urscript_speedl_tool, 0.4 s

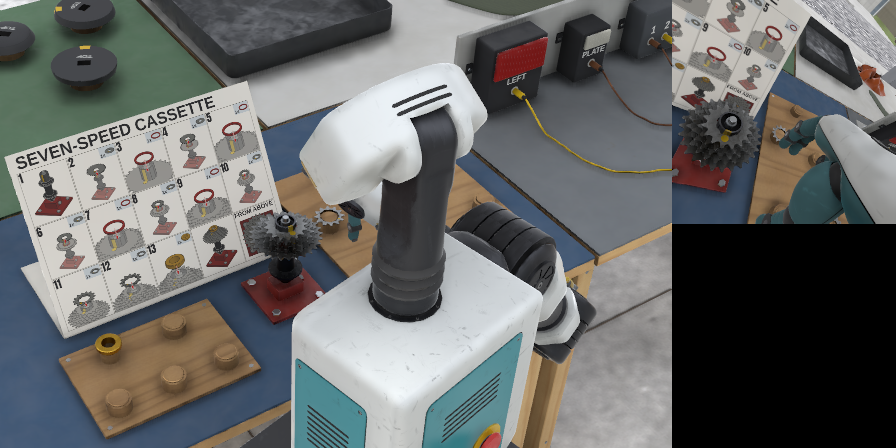R 47 1109 1327, -4 100 1, -30 -2 95, 75, tips 15 2 124, 23 92 126, 7 92 125, -10 40 66, -21 39 60. Base. Camera 1296, 2 65 76, 100 -3 0

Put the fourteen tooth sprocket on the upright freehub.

speedl(in_tool([-0.144, 0.024, 0.009, -0.01, -0.02, 0.49]), a=5)
rq_move(55)
set_thumb([0.000, 0.000, 0.000])
set_index([0.000, 0.000, 0.000])
set_middle([0.000, 0.000, 0.000])
set_ring([0.000, 0.000, 0.000])
set_little([0.000, 0.000, 0.000])
set_base([0.000, 0.000, 0.000])
